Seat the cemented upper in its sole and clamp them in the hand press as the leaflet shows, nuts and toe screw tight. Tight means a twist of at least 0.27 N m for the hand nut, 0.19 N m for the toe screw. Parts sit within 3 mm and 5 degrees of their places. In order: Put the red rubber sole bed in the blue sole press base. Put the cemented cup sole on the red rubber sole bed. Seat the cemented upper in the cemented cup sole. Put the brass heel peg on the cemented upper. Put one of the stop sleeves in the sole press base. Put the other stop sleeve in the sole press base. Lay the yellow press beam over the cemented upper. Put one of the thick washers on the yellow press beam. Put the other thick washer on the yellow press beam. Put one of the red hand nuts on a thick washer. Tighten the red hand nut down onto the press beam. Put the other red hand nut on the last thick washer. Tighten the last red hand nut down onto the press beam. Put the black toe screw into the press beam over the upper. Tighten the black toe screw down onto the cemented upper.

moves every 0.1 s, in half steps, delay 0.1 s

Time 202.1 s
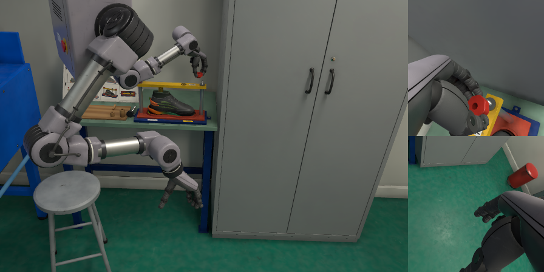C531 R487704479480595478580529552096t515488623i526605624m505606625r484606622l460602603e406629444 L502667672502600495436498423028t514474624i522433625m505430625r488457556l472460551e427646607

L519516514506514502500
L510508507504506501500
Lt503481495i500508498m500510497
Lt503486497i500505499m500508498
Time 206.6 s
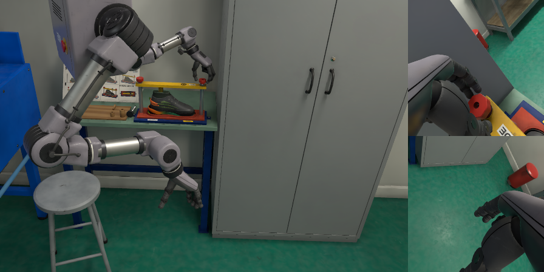C531 R487704479480595478580529552096t515488623i526605624m505606625r484606622l460602603e406629444 L505675675499600500402499520046t515484624i523423625m505423625r489460564l473462558e428634629

L504500498501384498500
L504500501501384498500
L503500502502384501500
L503500500502384501500t500497500i500502500m500502500
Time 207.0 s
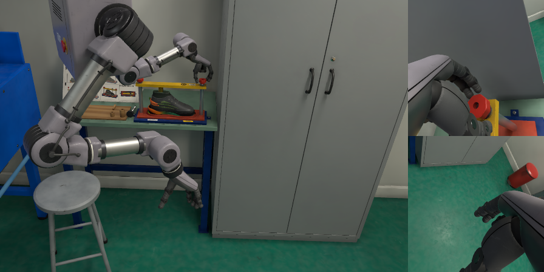C531 R487704479480595478580529552096t515488623i526605624m505606625r484606622l460602603e406629444 L506675675501600499418500443046t515484624i523423625m505423625r489460566l473462559e425644613

L504500501502382501500t500494500i499505500m500506500
L503500500503400502500t500491500i499508500m500509500
L503498500503444502500t500496500i500504500m500504500
Lt500497500i500504500m500504500
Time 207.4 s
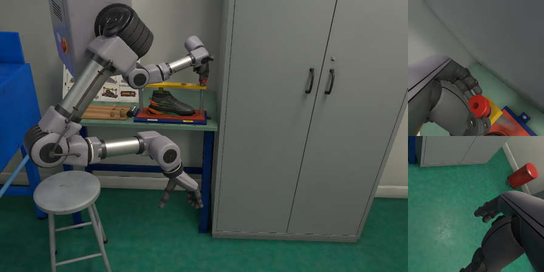C531 R487704479480595478580529552096t515488623i526605624m505606625r484606622l460602603e406629444 L506675675501600499478500403034t515478624i523429625m505429625r489460566l473462559e437644602

Lt500502500i500503500m500499500
hold
Lt500490498i500503499m500505498l500500499
Lt502476493i499510497m500512496r500500497l500500497
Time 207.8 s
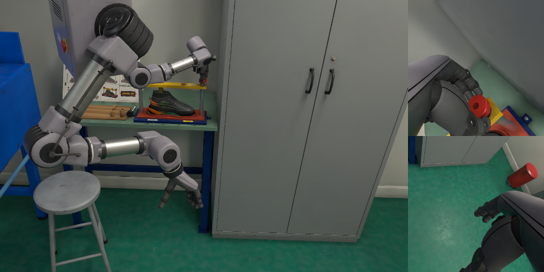C531 R487704479480595478580529552096t515488623i526605624m505606625r484606622l460602603e406629444 L506675675501600500481500402034t515478624i522431625m505429625r489460566l473462559e439643601

L500502500t503468489i499514496m500516494
L500502500t502476493i499511497m500513496r500500497
Lt502476493i499512497m500513496r500500497l500500498
Ll500500498
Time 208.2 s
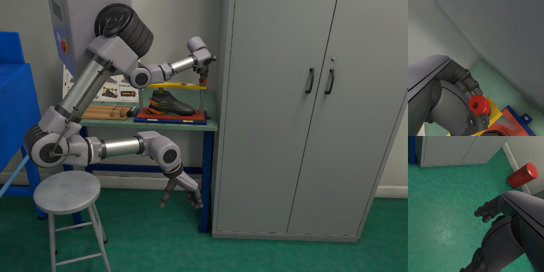C531 R487704479480595478580529552096t515488623i526605624m505606625r484606622l460602603e406629444 L506675675500600500481500402028t516474624i522432625m505431625r489460563l473462557e439643601

Lt502476493r500500497l500500498
L500502500500502500500t502476492r500499497l500500498
L498502499500536500500
L498502499500580500500t501478493i499510497m500512496r500499498l500499498
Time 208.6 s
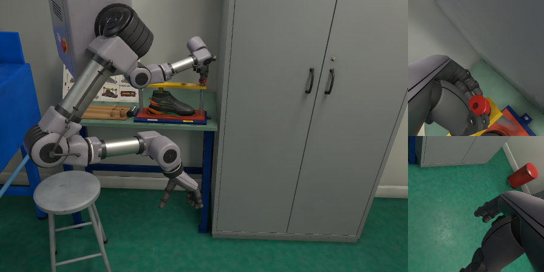C531 R487704479480595478580529552096t515488623i526605624m505606625r484606622l460602603e406629444 L507675675500600500479500402028t515474624i522432625m505431625r488459559l473462554e439643601

L497502498500608500500i499510498r500499498l500499498
L498502499500614500500t502479494m500511496
L498502499500616500500t502480494i499509498r500499499l500499499
L497502500498618499500r500499499l500499499
